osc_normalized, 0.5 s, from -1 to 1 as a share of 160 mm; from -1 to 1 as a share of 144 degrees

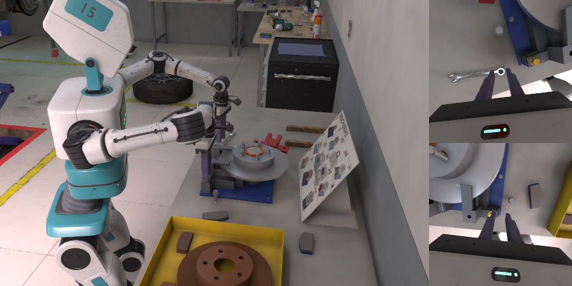R 426 -9 103, 0 0 -100, -36 -93 0, 28. L 533 338 70, 0 0 -100, -52 -85 0, 34. Base. Camera 281 -1277 909, 12 88 -47, 99 -14 0

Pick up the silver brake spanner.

[0.000, 0.000, 0.000, 0.000, 0.000, 0.000, 0.56, 0.051, 0.158, -0.075, 0.000, 0.000, 0.314, 0.40, 0.000, 0.000, 0.000]
